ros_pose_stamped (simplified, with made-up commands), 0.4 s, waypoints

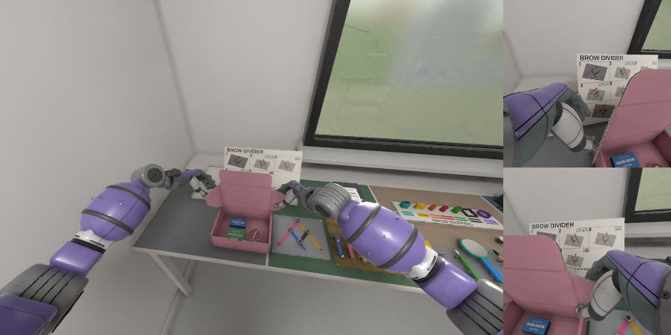R 553 -80 158, 11 60 -79, 97 -23 -4, 38, tips 15 20 124, 21 74 125, 4 73 125, -13 74 122. L 590 176 159, -6 -61 -79, -100 5 4, 39, tips 15 -20 125, 21 -73 126, 4 -73 125, -13 -75 121. Base. Camera 153 3 636, 77 3 -64, 3 -100 0
right_pose: {position: {x: 0.5525, y: -0.0799, z: 0.1582}, orientation: {x: -0.746, y: -0.582, z: -0.241, w: 0.214}}
right_gripper: {position: 0.0383}
right_thumb: {thumb_x: 0.0147, thumb_y: 0.0203, thumb_z: 0.1240}
right_index: {index_x: 0.0211, index_y: 0.0737, index_z: 0.1251}
right_middle: {middle_x: 0.0037, middle_y: 0.0735, middle_z: 0.1253}
right_ring: {ring_x: -0.0129, ring_y: 0.0743, ring_z: 0.1216}
left_pose: {position: {x: 0.5896, y: 0.1758, z: 0.1586}, orientation: {x: 0.655, y: -0.683, z: 0.209, w: 0.246}}
left_gripper: {position: 0.0386}
left_thumb: {thumb_x: 0.0146, thumb_y: -0.0198, thumb_z: 0.1246}
left_index: {index_x: 0.0207, index_y: -0.0734, index_z: 0.1256}
left_middle: {middle_x: 0.0044, middle_y: -0.0734, middle_z: 0.1253}
left_ring: {ring_x: -0.0128, ring_y: -0.0746, ring_z: 0.1214}
base: {forward: 0.0000, left: 0.0000, turn_left: 0.000}

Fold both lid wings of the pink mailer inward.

right_pose: {position: {x: 0.5588, y: -0.0708, z: 0.1579}, orientation: {x: -0.747, y: -0.582, z: -0.240, w: 0.214}}
right_gripper: {position: 0.0387}
right_thumb: {thumb_x: 0.0145, thumb_y: 0.0203, thumb_z: 0.1240}
right_ring: {ring_x: -0.0129, ring_y: 0.0741, ring_z: 0.1216}
left_pose: {position: {x: 0.5934, y: 0.1651, z: 0.1587}, orientation: {x: 0.655, y: -0.683, z: 0.210, w: 0.246}}
left_gripper: {position: 0.0392}
left_thumb: {thumb_x: 0.0156, thumb_y: -0.0194, thumb_z: 0.1242}
left_index: {index_x: 0.0206, index_y: -0.0731, index_z: 0.1256}
left_middle: {middle_x: 0.0044, middle_y: -0.0731, middle_z: 0.1253}
left_ring: {ring_x: -0.0129, ring_y: -0.0752, ring_z: 0.1214}
